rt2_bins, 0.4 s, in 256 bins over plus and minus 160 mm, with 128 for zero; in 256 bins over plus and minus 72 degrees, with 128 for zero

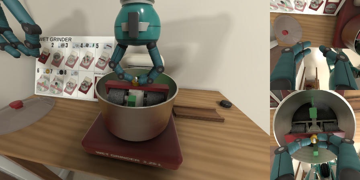R 407 -17 169, 0 0 -100, -20 -98 0, 14, tips 0 -18 130, 12 13 131, -12 13 131. L 438 244 244, 1 0 -100, -21 -98 0, 22, tips 0 20 146, 12 -19 147, -12 -19 146. Base. Head -2 32. Camera 197 -4 276, 85 -4 -53, -4 -100 0

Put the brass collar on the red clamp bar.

0 128 128 128 128 128 128 216 128 122 130 128 133 129 128 133 129 128 128 128 128 128 128 211 128 128 128 128 128 128 128 128 128 128 128 128 128 128
